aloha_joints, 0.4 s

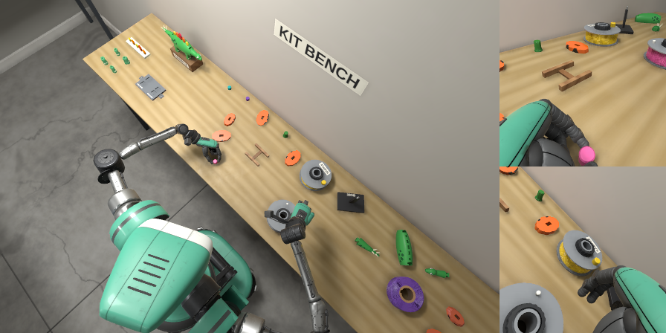R joints 123 62 -104 123 74 -66 54, 497 -161 155, 0 0 -100, 98 20 0, 69, tips 15 4 124, 24 89 125, 6 89 125, -10 40 66, -21 39 59. L joints 47 81 -51 95 133 -56 -25, 458 299 24, -30 -54 -79, -87 49 0, 7, tips 15 -31 124, 16 -63 125, 7 -44 65, -10 -41 58, -22 -40 53. Torso joints 212. Base. Camera 235 -178 1228, 25 26 -93, 70 -72 -1
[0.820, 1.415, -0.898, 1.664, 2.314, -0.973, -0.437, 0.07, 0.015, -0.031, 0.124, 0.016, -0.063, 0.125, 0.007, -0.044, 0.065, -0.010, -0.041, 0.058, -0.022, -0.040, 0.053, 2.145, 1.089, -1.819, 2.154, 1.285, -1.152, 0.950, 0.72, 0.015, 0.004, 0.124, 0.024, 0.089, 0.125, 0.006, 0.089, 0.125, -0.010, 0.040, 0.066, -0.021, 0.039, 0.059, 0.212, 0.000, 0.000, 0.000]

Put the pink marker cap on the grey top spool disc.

[0.842, 1.431, -0.876, 1.684, 2.309, -0.998, -0.395, 0.00, 0.016, -0.038, 0.122, 0.016, -0.057, 0.123, 0.007, -0.044, 0.065, -0.010, -0.041, 0.058, -0.021, -0.040, 0.054, 2.145, 1.088, -1.819, 2.153, 1.285, -1.152, 0.950, 0.72, 0.015, 0.004, 0.124, 0.024, 0.089, 0.125, 0.006, 0.089, 0.125, -0.010, 0.040, 0.066, -0.021, 0.040, 0.059, 0.212, 0.000, 0.000, 0.000]
